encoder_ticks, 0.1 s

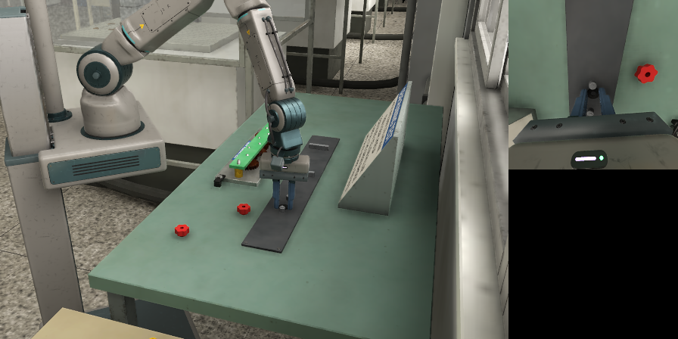R joints 27 48 -25 108 36 32 46, 397 -353 18, 0 0 -100, -85 52 1, 21. Torso joints 594. Base. Camera -75 -1343 632, 34 84 -43, 93 -37 0
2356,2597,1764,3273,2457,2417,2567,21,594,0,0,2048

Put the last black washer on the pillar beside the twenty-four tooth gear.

2347,2579,1752,3277,2447,2432,2572,0,594,0,0,2048
